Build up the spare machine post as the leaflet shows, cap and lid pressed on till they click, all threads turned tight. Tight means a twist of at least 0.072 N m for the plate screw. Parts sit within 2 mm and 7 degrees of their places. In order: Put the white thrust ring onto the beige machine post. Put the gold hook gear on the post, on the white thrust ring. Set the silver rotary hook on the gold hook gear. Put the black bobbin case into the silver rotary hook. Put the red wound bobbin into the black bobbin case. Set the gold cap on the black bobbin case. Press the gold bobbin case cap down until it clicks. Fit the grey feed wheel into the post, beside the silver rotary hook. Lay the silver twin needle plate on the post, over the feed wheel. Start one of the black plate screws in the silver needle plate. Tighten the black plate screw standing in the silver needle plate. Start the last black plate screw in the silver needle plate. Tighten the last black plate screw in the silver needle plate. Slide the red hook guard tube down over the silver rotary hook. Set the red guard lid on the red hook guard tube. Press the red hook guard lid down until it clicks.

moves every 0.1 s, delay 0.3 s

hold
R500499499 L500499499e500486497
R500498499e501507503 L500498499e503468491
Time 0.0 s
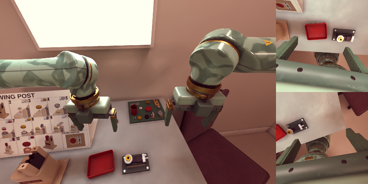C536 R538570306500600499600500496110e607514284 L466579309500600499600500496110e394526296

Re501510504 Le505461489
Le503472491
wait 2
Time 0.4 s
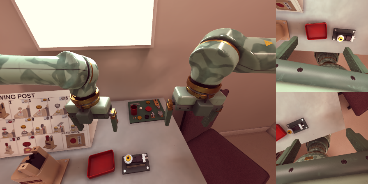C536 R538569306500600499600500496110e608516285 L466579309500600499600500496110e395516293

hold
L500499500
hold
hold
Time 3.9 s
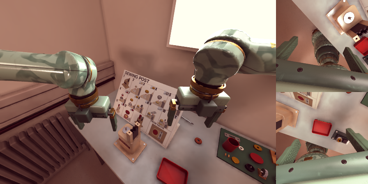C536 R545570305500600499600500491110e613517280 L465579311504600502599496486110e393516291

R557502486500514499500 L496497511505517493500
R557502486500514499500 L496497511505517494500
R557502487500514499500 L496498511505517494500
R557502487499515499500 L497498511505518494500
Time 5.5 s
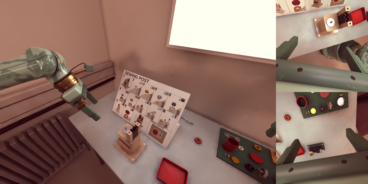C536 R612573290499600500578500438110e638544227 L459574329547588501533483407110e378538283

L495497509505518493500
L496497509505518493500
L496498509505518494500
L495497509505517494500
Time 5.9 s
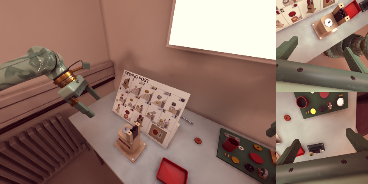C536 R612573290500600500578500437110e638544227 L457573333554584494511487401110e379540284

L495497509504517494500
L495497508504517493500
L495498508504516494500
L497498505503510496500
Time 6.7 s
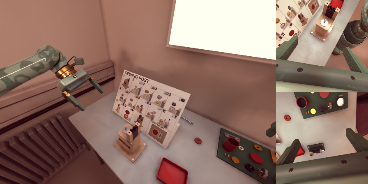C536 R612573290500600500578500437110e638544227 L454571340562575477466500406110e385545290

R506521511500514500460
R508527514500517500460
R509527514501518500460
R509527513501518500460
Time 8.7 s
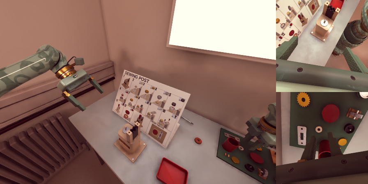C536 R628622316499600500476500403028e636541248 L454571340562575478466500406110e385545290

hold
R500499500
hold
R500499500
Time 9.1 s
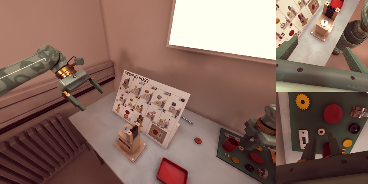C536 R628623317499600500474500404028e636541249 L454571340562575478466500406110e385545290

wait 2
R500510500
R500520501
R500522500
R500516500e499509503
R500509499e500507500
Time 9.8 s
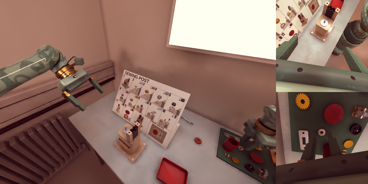C536 R628627317499600500474500403028e635542251 L454571340562575478466500406110e385545290

Re500502500
hold
R500499500500500500472
hold
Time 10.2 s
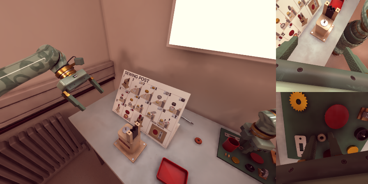C536 R628632317499600500474500404028e635544252 L454571339562575478466500406110e384545290

hold
hold
hold
hold
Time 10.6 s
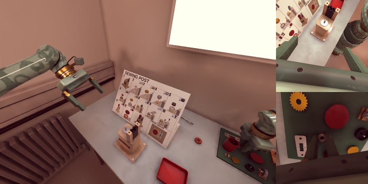C536 R628632317499600500474500404019e635544252 L454571340562575478466500406110e385545290

R500483500
R498466500
R490455499
R481454497
R467461497500501500500
R455472496
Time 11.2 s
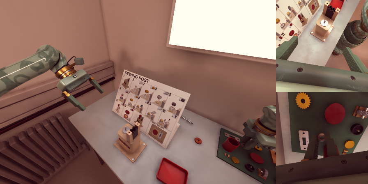C536 R628623317499600501474500404019e635543249 L454571340562575478466500406110e384545290

R448482495
R445487495
R444489495e494490520
R444489495
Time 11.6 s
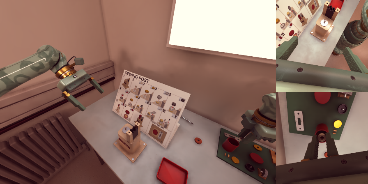C536 R610608315500600501473501404019e636539248 L454571340562575478466500406110e385545290

R444489494
R444489494
R444489496
R444489498
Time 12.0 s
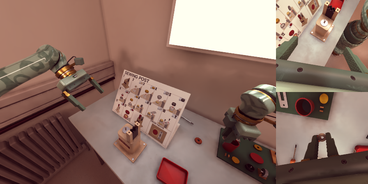C536 R588603313500600500473500404019e633535257 L454571339562575478466500406110e385545290

R444488500
R444488502501501501500
R444487505
R445486508
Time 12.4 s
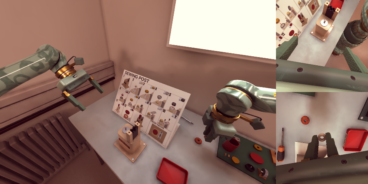C536 R565598312500600500473500404019e624532272 L454571340562575478466500406110e385545290

R446486510
R446485512
R447485514
R447485515
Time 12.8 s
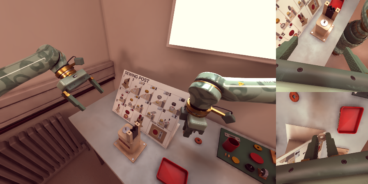C536 R545594314500600500472501404019e614529284 L454571340562575478466500406110e385545290

R447486515
R447486514
R446489512
R445493509
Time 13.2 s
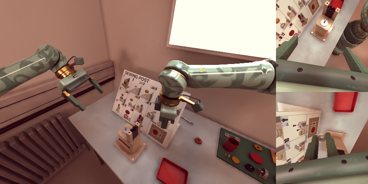C536 R520587321500600500472500404019e590525299 L454571339562575478466500406110e385545290

R446498506
R450502504
R463512503
R478521502
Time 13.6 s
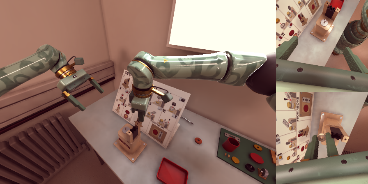C536 R501584325500600500472500404019e573524304 L454571340562575478466500406110e385545290

R491527501
R498526500
R500516500
R501505500500501500500
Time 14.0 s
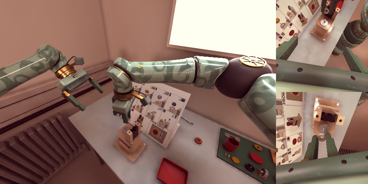C536 R487591326500600500472500404019e557529306 L454571340562575478466500406110e385545290

hold
hold
R500500500
R500501499
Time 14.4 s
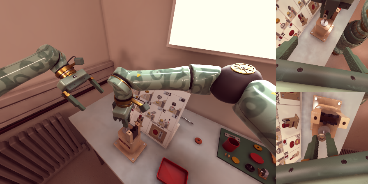C536 R487596326500600500472500404019e557531306 L454571340562575478466500406110e385545290

R498504498500499500500
R496506496499498500500
R496506497
R497506498
R499507499
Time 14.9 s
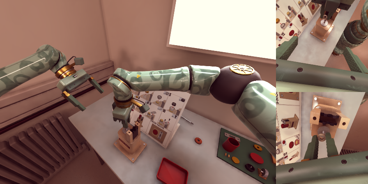C536 R486597325500600499473499404019e556532307 L454571340562575478466500406110e385545290

R500509499
R500510499
R500511499
R500509499
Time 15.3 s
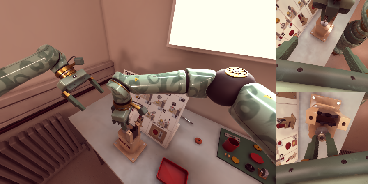C536 R486600325500600499473499404019e555534307 L454571340562575478466500406110e385545290

R501507499
hold
hold
hold
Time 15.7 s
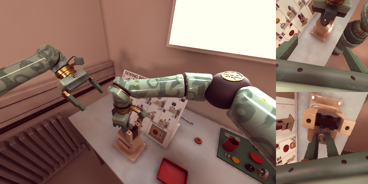C536 R486604325500600499473499404019e555537307 L454571340562575478466500406110e385545290

hold
hold
R500500499
hold
hold
R500500499500500500510
R500500499500500500507
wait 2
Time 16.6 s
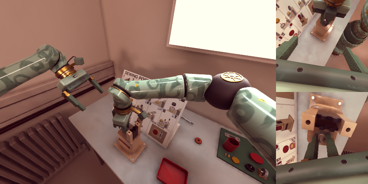C536 R486605325500600499473499404029e555537307 L454571340562575478466500406110e385545290

hold
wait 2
R500482499
R501465499
R506453499500499500500
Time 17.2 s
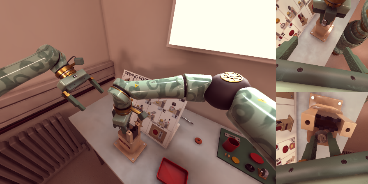C536 R486605325500600499473499404026e555537307 L454571340562575478466500406110e385545290

R515453499500498500512
R532468498500495500500
R548487497499492500500
R557499497499492500500
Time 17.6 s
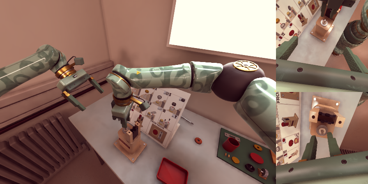C536 R488588324500600500475499403027e559526306 L454571340562575478466500406110e385545290

R559504497500492499500
R558507497500490499500
R557509496500488499500
R557510496499489499500
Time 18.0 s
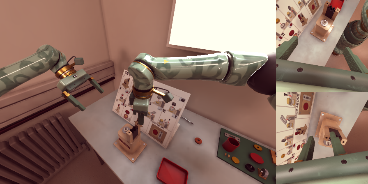C536 R509585323499600500485500401038e579523302 L454571339562575478466500406110e384545290

R558511497499490499500
R558511497500490500500
R558511496500490500500
R557511496500490499500
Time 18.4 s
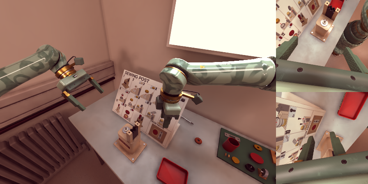C536 R533589322500600500501500400038e599524294 L454571340562575478466500406110e385545290

R557511497499490499500
R557511497499490499500
R557511496500490499500
R557511496500491499500
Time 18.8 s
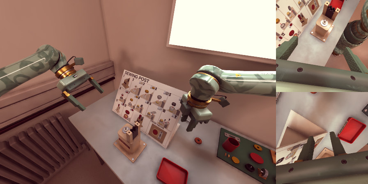C536 R556594321499600500515500401038e616527281 L454571340562575478466500406110e385545290

R557511497500491499500
R558511497500490499500
R558510497500490499500
R557510497500490499500
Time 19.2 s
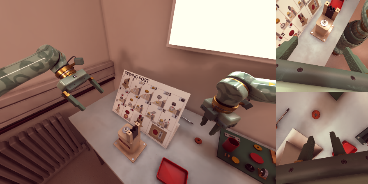C536 R580598320499600500529500404038e628531266 L454571340562575478466500406110e384545290

R557511497500491499500
R557511496499491499500
R557511496499490499500
R557510497500490499500
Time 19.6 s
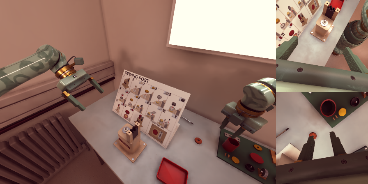C536 R603603319499600500542501409038e634535254 L454571340562575478466500406110e384545290

R557511497500490499500
R557511497500490499500e502501493
R555512497500490500500
R547516498500492499500
